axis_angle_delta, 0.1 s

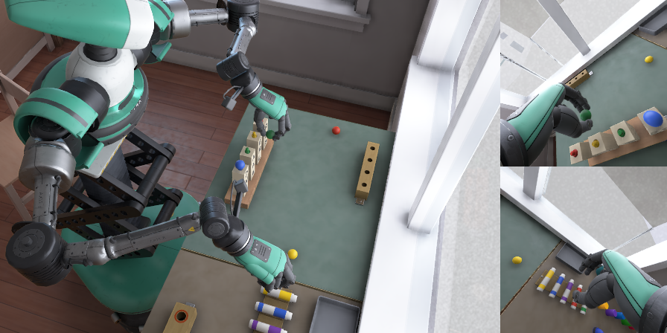R 601 -327 192, 0 0 -100, 100 1 0, 41, tips 16 19 124, 24 75 125, 6 75 125, -10 41 66, -21 39 59. L 486 85 171, 1 1 -100, -100 -5 -1, 18, tips 15 -29 125, 23 -61 125, 6 -63 125, -10 -42 59, -22 -40 54. Base. Camera 708 -805 1157, -19 60 -78, 95 31 1

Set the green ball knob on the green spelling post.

right position: 0.0 0.0 0.0; gripper: 4.2; thumb: 0.0 0.0 0.0; index: 0.0 0.0 0.0; ring: 0.0 0.0 0.0; little: 0.0 0.0 0.0
left position: -3.5 -3.1 -0.3; rotation: -0.07 0.24 -0.97 2.1; gripper: 0.4; thumb: 0.0 -0.6 -0.1; index: 0.0 0.3 -0.1; middle: 0.0 0.4 -0.1; ring: 0.0 0.0 0.0; little: 0.0 0.0 0.1
base: 0.0 0.0 0.0
